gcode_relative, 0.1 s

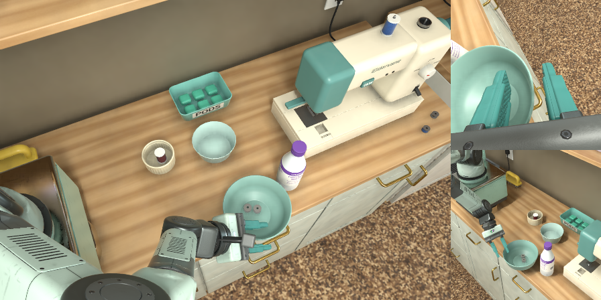R 450 -191 107, 76 -13 -64, -30 -94 -18, 38. Camera 285 -354 892, 21 45 -87, 91 -42 0

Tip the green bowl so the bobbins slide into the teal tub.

G91 G1 X1.5 Y0.0 Z-4.1
